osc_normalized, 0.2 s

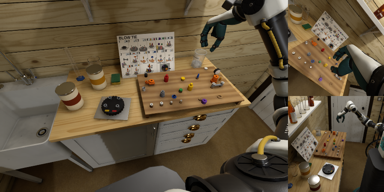R 431 -451 1301, 0 0 -100, 100 0 0, 28, tips 15 26 124, 23 68 125, 7 68 125, -10 40 66, -21 39 60. Base. Head -21 48. Camera 66 -32 1548, 62 -24 -75, -36 -93 0

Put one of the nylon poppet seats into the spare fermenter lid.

[0.002, 0.003, 0.001, 0.000, 0.000, 0.000, 0.42, 0.000, 0.000, 0.000, 0.000, 0.000, 0.000, 0.000, 0.000, 0.000, 0.000, 0.000, 0.000, 0.000, 0.000, 0.000, -0.034, 0.282, 0.105, 0.000, 0.000]
